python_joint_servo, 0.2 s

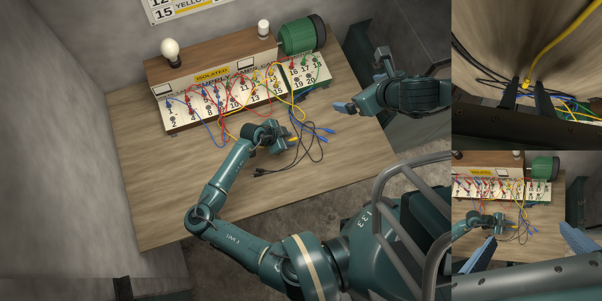R joints 149 26 -104 109 -67 76 64, 400 -41 1260, 53 8 -84, 26 -96 7, 110. L joints 56 41 -70 94 -86 59 131, 468 69 877, 0 -65 -76, 100 1 -1, 28. Torso joints 411. Base. Camera 80 329 2051, 34 -3 -94, -30 -95 -8
right.servo_j([2.600, 0.448, -1.822, 1.910, -1.171, 1.324, 1.110])
right.gripper.move(0.110)
left.servo_j([0.979, 0.715, -1.226, 1.644, -1.496, 1.030, 2.288])
left.gripper.move(0.028)
torso.move(0.411)
base.move(0.000, 0.000, 0.000)

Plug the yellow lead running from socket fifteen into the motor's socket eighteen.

left.servo_j([0.973, 0.710, -1.226, 1.635, -1.492, 1.030, 2.274])
